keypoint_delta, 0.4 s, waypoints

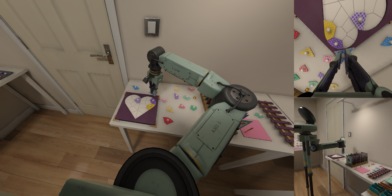R 48 463 482, 1 100 1, -65 0 76, 10. Base. Head 10 48. Camera 539, 0 74 67, 100 0 0

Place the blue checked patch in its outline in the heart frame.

R450501429504499516493500480 B500500500
